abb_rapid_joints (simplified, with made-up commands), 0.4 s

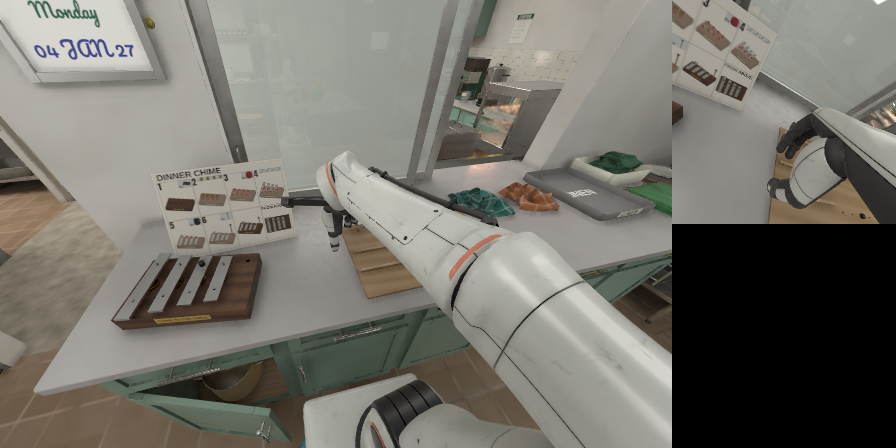R joints -9 -23 124 -33 53 17, 500 36 1113, 0 -1 -100, 97 -23 0, 48, tips 22 32 177, 33 101 178, 9 101 178, -14 57 94, -31 56 84. Torso joints 486. Base. Camera 24 138 1563, 75 -17 -63, -21 -98 0
MoveAbsJ [-8.7,-22.8,124.3,-32.9,52.6,17.4], v10, fine, tool0;
g_MoveTo 47.7;
Set_thumb [21.6,31.8,177.0];
Set_index [33.3,101.1,178.2];
Set_middle [9.1,100.7,177.9];
Set_ring [-13.7,57.2,93.7];
Set_little [-30.5,56.0,84.2];
Set_torso [485.7];
Set_base [0.0,0.0,0.0];

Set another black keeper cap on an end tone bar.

MoveAbsJ [3.9,-25.1,125.9,-33.7,53.7,16.9], v300, fine, tool0;
g_MoveTo 47.9;
Set_thumb [21.7,32.2,177.2];
Set_middle [9.4,100.1,178.4];
Set_ring [-13.7,57.2,93.8];
Set_little [-30.3,56.0,84.3];
